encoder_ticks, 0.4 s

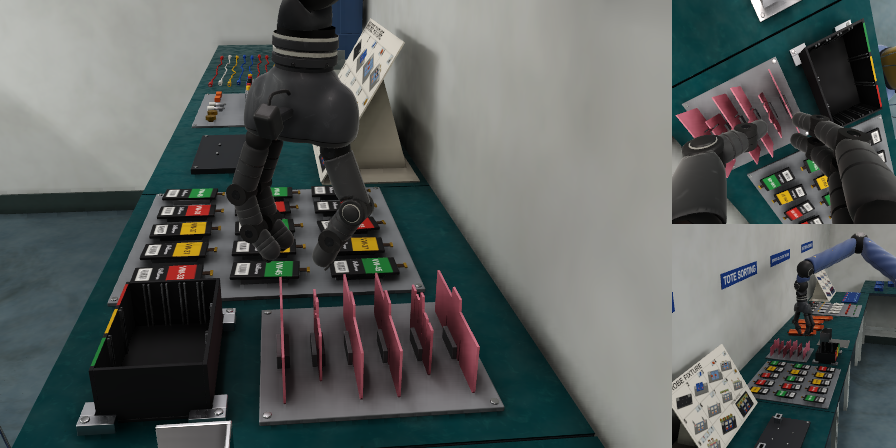R joints 132 54 -135 114 -73 22 2, 662 -406 140, -7 4 -100, -77 63 7, 31, tips 0 -33 177, 15 20 178, -15 20 178. Torso joints 593. Camera 535 -1006 416, 25 89 -39, 96 -27 0
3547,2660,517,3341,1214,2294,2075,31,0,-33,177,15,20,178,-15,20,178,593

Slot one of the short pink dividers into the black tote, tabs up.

3528,2647,509,3325,1226,2289,1910,12,0,-20,176,15,15,177,-15,15,177,593
